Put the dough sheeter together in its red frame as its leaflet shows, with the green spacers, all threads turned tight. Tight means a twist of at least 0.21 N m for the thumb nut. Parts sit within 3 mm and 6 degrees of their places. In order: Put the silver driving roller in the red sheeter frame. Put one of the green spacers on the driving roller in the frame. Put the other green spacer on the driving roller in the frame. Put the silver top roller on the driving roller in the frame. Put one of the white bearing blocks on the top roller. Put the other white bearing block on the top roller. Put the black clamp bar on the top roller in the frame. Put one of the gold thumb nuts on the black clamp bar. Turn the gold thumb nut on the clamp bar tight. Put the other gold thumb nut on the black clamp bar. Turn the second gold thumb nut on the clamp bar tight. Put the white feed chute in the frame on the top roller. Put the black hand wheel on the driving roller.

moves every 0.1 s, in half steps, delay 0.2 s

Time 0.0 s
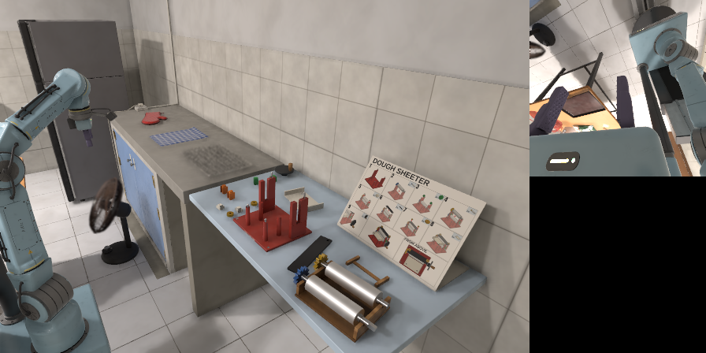C527 R356608516503600505541503409072e326601450

hold
R500496500
R500484500e500484500
R500470500e498468499
R500458500e500458500
R500448500e513458502
R500448500e515458502
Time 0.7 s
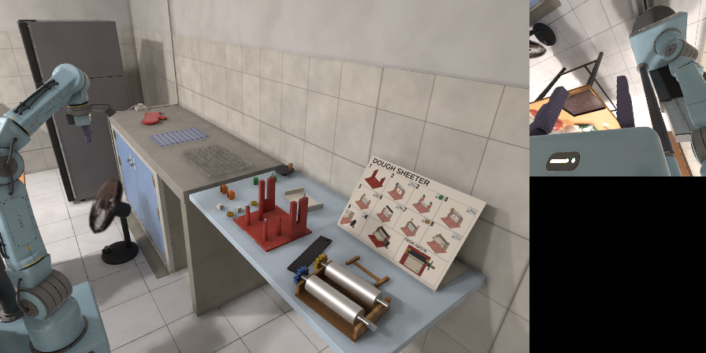C527 R356603516503600505541503409072e326597450

R500456500e506460500
R500462500e500460500
R500462500e500460500
R500462500e498460501
R500460500e498460501
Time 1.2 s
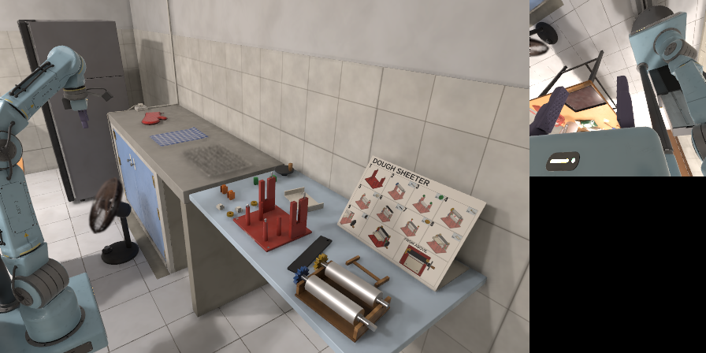C527 R356591515503600505541503409072e328586450

R500458500e500458500
R501460502e498458501
R501466502e489458499
R500478500e483466499
Re489482499
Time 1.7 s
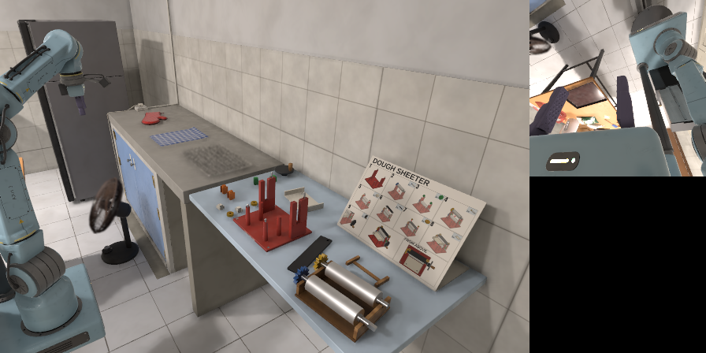C527 R356580516503600505541504409072e328575450

R500498500
hold
hold
hold
B501500500
B508500500
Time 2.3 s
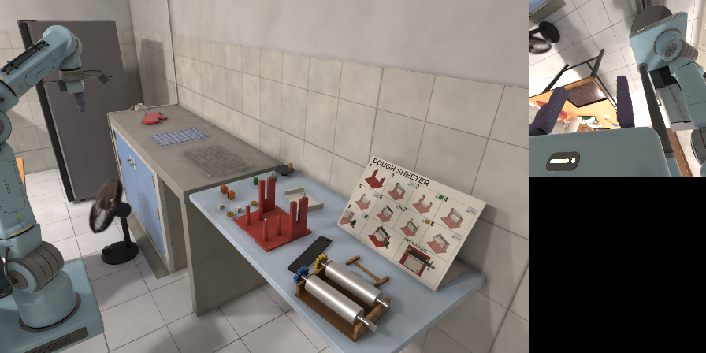C527 R356578516503600505541503409072e326571450

B521500500
B536500500
B547500500
B555499500
B558499500
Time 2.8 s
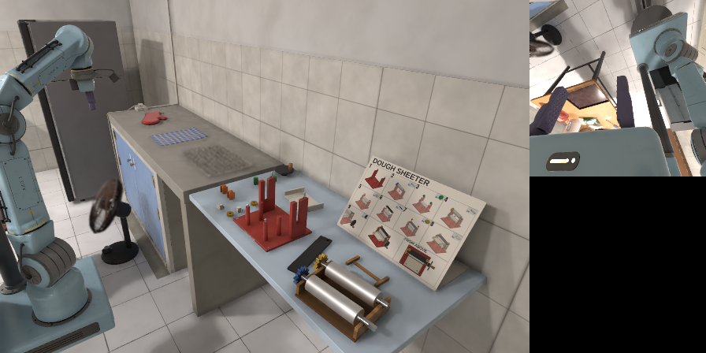C527 R365578522503600505541504409072e333571455

B557500500
B554500501
B546500501
B535500500
B522500500
